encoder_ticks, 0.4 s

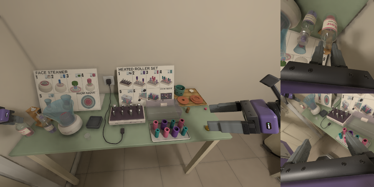R joints 149 125 82 141 -20 -103 -151, 306 -292 337, 52 68 -52, 70 -69 -20, 94. L joints 137 80 44 92 -71 -73 37, 573 512 175, 50 5 -87, -10 100 0, 23. Torso joints 712. Base. Camera 134 -17 618, 75 -15 -64, -20 -98 0
3744,3470,2976,3655,1824,879,333,94,3610,2955,2554,3098,1245,1217,2472,23,712,0,0,2048

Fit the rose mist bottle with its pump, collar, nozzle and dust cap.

3744,3472,2976,3655,1824,878,333,94,3697,3025,2567,3320,1223,1076,2663,1,712,0,0,2048
